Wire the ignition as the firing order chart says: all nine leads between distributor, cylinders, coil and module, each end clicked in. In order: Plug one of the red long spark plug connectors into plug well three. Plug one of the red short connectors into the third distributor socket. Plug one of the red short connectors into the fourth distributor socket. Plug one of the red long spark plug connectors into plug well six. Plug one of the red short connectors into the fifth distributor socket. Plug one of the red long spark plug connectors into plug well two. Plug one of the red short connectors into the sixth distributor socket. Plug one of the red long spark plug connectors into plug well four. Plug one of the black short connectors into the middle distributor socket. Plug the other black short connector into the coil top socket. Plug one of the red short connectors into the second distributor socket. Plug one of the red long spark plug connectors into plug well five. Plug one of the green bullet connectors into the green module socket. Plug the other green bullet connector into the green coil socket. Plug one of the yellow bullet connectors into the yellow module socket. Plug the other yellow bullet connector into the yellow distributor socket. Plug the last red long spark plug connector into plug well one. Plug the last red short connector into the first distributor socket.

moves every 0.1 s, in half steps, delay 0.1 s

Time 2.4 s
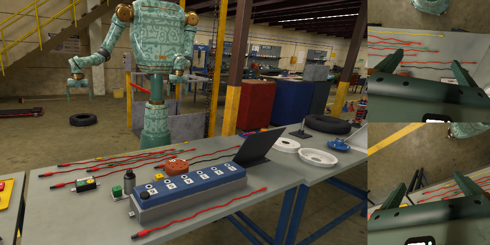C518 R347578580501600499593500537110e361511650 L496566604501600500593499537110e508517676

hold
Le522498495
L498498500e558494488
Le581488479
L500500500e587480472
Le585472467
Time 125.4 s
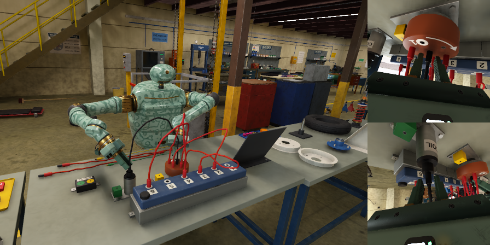C518 R452621463570570482516509598025e367582528 L504629497501570429600501503025e551565585

R498500502
R494496500 L500496506
R490490500 L500490512
R478474505 L499476524
R464460507502500500500 L499460536
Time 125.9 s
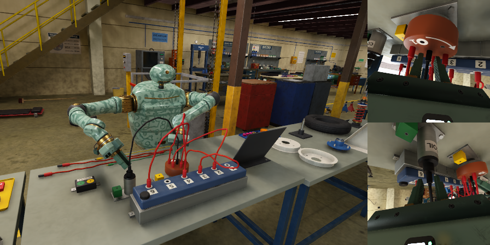C518 R451620463570570483516509598025e366581528 L504627499501570429600501503025e551564585

R450444510 L500444550
R442436512502498502500 L498436560502500498500
R445444516502496508500e488496510 L501444564504502498500e518442537
R451462516505494516500e490482508 L502460560508506500500e520454537
R459486520505492524500 L506482556512508502500e521468533
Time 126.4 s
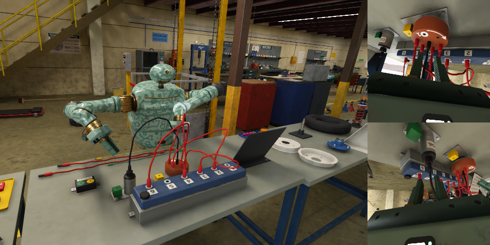C518 R437606466567573485513508599025e360579533 L504613513501571430600500501025e557551593

R469502521503488530500 L508502552514510499500e525486527
R473516521505486536500 L510512548514510499500e523496521
R475518521504486538500 L510516548516510499500
R475518523501488536500 L510516548516512499500
R475520523501488536500 L510516546516512497500
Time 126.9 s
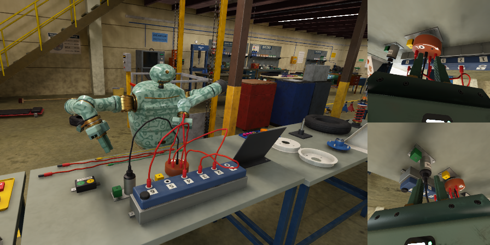C518 R428608472544590494500507600025e362575532 L506614527495580440600500492025e563547600

R475518523501486536500 L508516546516510497500
R477518523501486536500 L508516546516510497500
R477518523499488536500 L510514548516512497500
R477518523497488536500 L510514548516512497500
R477516523495486536500 L510516546516510497500
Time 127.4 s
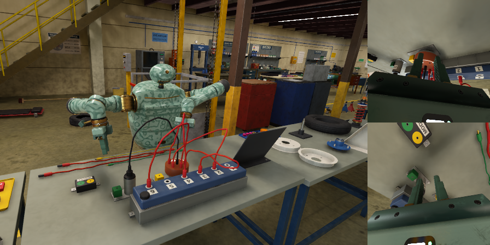C518 R422613478512599497486505599025e365573530 L509619539491588453598500481025e568547605

R477518521495486536500 L508516546516510495500
R477518521495488536500 L510516546516512495500
R475518523495488534500 L510516546516512495500
R477516523495490530500 L512516542518512495500
R479516521493490528500 L513514535520514493500
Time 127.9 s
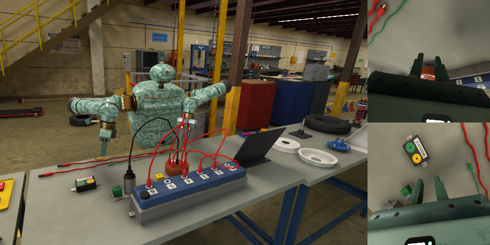C518 R415618483480598492472503596025e366573529 L511623552490594467596500471025e572548609

R479518521495492522500 L517514529524518491500
R479518521497494516500 L521512523526520489500
R479518521497496514500 L519512519527522487500
R479516521497496514500 L519512519527522485500
R481516521497496514500 L521512519527522485500
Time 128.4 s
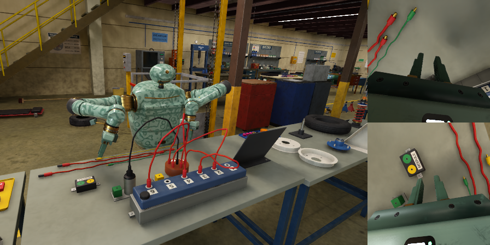C518 R409623489463592485466502594025e365574530 L516627559496600491589500454025e571549608

R481516521496496512500 L523512519527522483500
R479518521496498512500 L523512517525522481500
R479518519496496512500 L521510517525522481500
R479518521496496512500 L521510517525522481500
R479516521496496512500 L521512517523522479500
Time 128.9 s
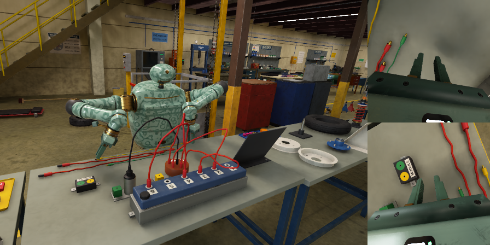C518 R404628494453586480462501593025e362576532 L522630563512598515577500436025e565549601

R481516521496496512500 L519512517521522477500
R481518521495496514500 L521512517521524475500
R479518521494496512500 L521512517519524475500
R479516519496496512500 L519512517519522475500
R479516521494498512500 L519512517519522475500
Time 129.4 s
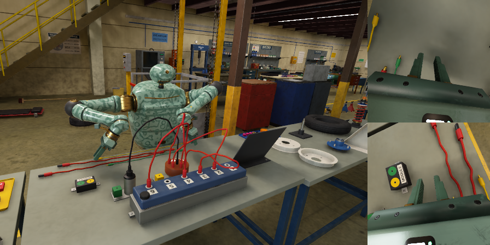C518 R398633500444579474459500591025e360578533 L528634568538588529561499421025e555549593

R481518521494498512500 L519512517517522475500
R483516519496496510500 L519510515513520475500
R485512515496496510500 L515508513511516480500
R488508512 L508504510507512486500
R494504506498500504500 L506502506504508492500
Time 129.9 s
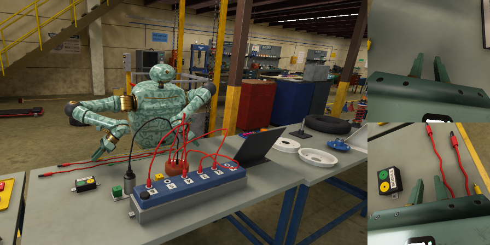C518 R393637504438572469456500590025e359580535 L533637572561573531546500411025e544550587

R496502504 L504502504502504496500
hold
hold
L498498500
hold
B497496500
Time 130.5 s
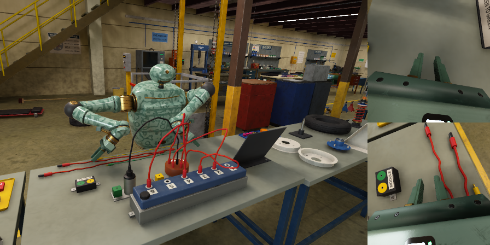C518 R393638505437571469456500590025e358580535 L533637572563571531544500410025e542550586

B491490500
B484483500
B478478499
B474473499
B472470500
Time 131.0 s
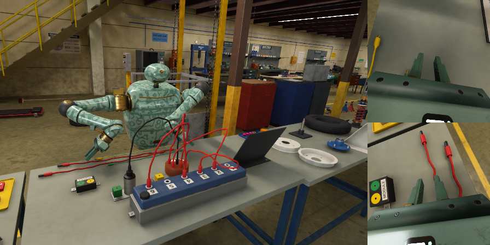C518 R382638507437571469456500590025e350580537 L522637574563571531544500410025e533550588

B470468500
B470468499
R500498502 B472470499
B475474499
B480478500
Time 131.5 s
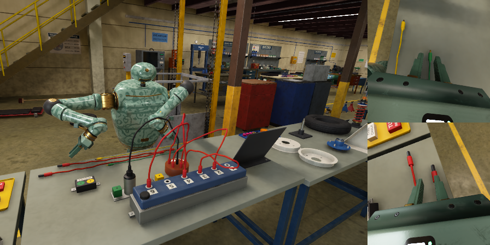C518 R358638512437571469456500590025e327580542 L499637579564571530543500410025e511550593

B485484500
B491491500
hold
hold
hold
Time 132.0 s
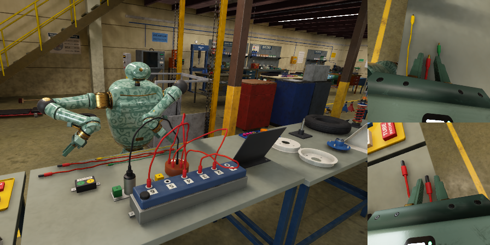C518 R351638514437571469456500590025e317580544 L491637581564571530543500410025e501550595

hold
hold
hold
hold
R502512498500500500504 L502512500
R506526496500498500500 L502526498500498500500
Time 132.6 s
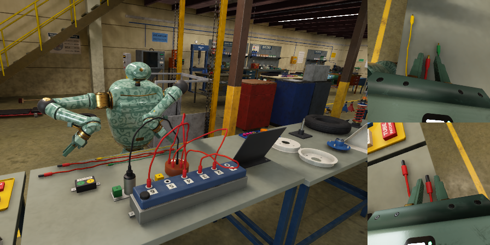C518 R351638514437571469456500590025e317580544 L492637581564571530543500410025e501550595

R508542494 L504540494
R510552494500498500500 L504550494500498500500
R506550496 L502548498500498500500
R502538498 L500538500
R500524502 L500524500e504526494
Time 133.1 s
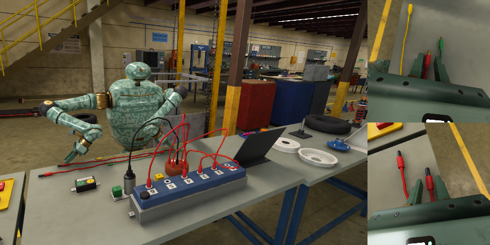C518 R353649512437571469455499589029e321583540 L492648579563571532545500411025e501559591

R500512502 L500512500e510522498
R502504502 L500504502
L500500502
hold
hold
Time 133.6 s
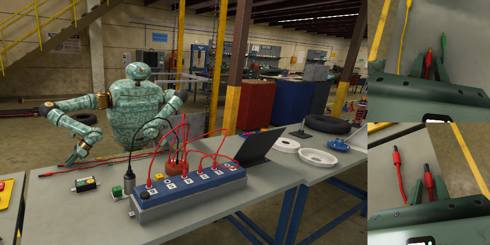C518 R353653513437571469455500589029e322585540 L492652579563571532545500411025e502564591

R498500500498500500471 L500500500500500500475
hold
hold
L500500500
hold
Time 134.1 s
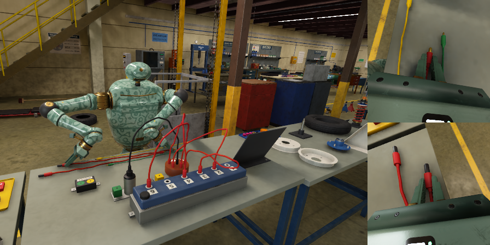C518 R353652512437571468455500589016e322585540 L492652579563571532545500411012e502564591

R500500500
R500498500 L500498500
R502490500502500498500 L500490500498500502500
R504480500504500494500 L498480500496498506500
R508464498506504488500 L496464500494496510500
R510450494507508484500 L494450498493494516500
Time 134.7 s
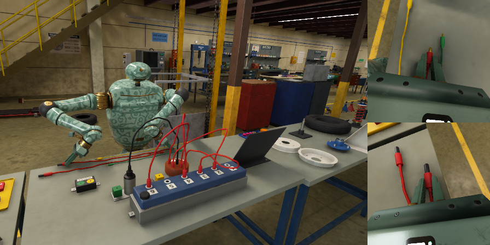C518 R354650512439573470455500590016e321584541 L492649579561573531546500411011e503562592

R514444491509510478500 L494444498489488520500
R516442493511514474500 L492444498485484525500
R516444493511518472500 L492444498485482527500
R516446493511520472500 L492446498483480527500
R516448493509520472500 L490448498483480525500
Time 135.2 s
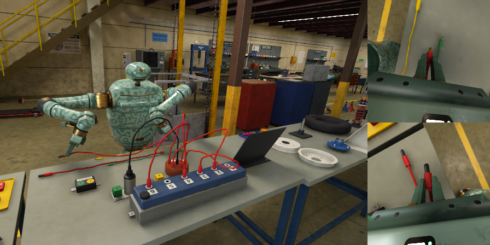C518 R358635510455588484468500595016e316580545 L490634579539588527557500418011e515550602

R518446491507520470500 L490446498481480523500
R520448493507520470500 L492448498481480523500
R526448495507520470500 L492450496481480523500
R540450496505522472500 L496452492481478521500
R556452498503524474500 L500454488481478519500
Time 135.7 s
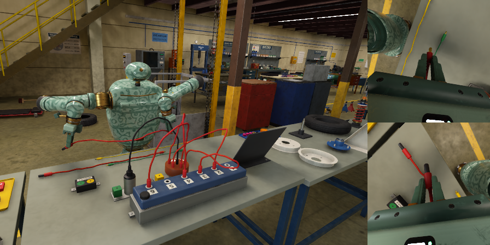C518 R364620508480598497487500599016e314577547 L488620577515598515571500430011e527544617

R574456499501526474500 L503456484481478517500
R586456501499528474500 L507458480481476515500
R592456502497528476500e533472477 L509458480481476513500
R592458502497528476500e535470479 L509460480481478513500
R594456502495528474500e533472479 L507458480479478513500
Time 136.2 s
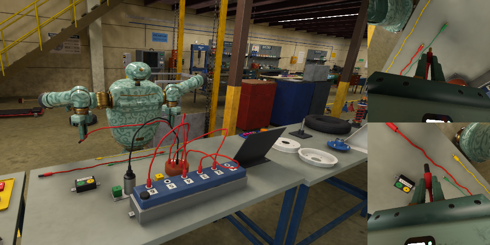C518 R386608508502600499512500599016e321571541 L489608572499600498585500447011e534541628

R594458502495526474500 L507460478478476511500
R594456502493526476500 L507458478478476509500
R592460502491528476500 L507462480478478509500
R594468502489528476500 L507474480478478509500
R594482502489528476500 L509486478476478507500
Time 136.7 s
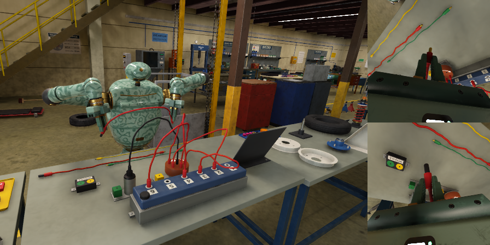C518 R411597508523597490538500592016e331564535 L491598566492597476594500467011e537540637

R594498500489528476500 L509504478476476505500
R594510500487528479500 L507520478476476505500
R594518500485528479500 L507530478476478505500
R596522502483526479500 L509532478476478503500
R596524502483526481500e569490479 L507532480476478501500
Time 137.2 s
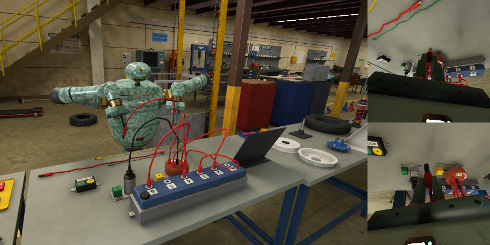C518 R437599508536589472562500579016e344562529 L494602560495589454599500489011e540543641

R594524500483528483500 L507534480476478501500
R594524500481528483500 L507532478476476501500
R594524500479528483500 L507530478476476499500
R584520501481524485500 L505528480478480497500
R574518501484520489500 L505524482480484497500
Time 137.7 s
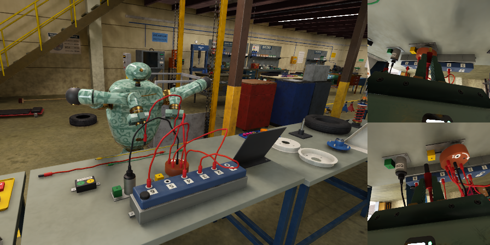C518 R463606508538577449580500560016e368559525 L496611554507577436599500511011e541547638

R552512500488516492500 L504516488486488499500
R530508501492510494500 L502510494492492500500
R512502502
hold
R498500500498500500500 L500498500
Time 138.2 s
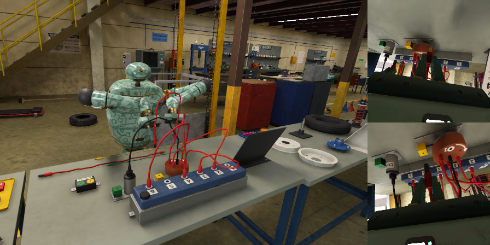C518 R473608508537571440586500552016e383560526 L497615551513571431598501519011e541551633

R498500500
hold
hold
hold
B501499500
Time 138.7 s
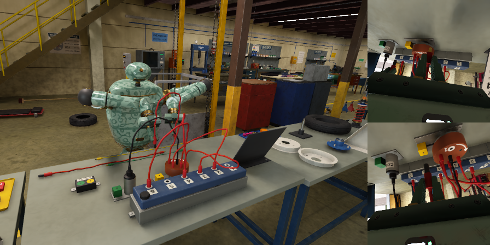C518 R473608508537570439586500552016e383560526 L497614551513571431598500519011e542551633

B505498500
B509497500
B512495500
B515493500
B517493500
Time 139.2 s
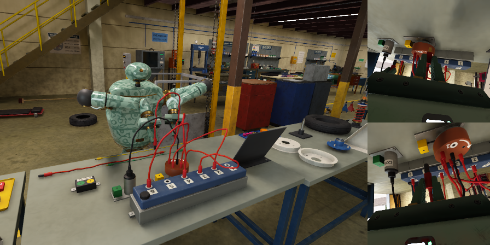C518 R474608504537570439586500552016e383560522 L498615546513571431598501519011e542551630

B519492500
B520491500
B520491500
B520492499
B519492500
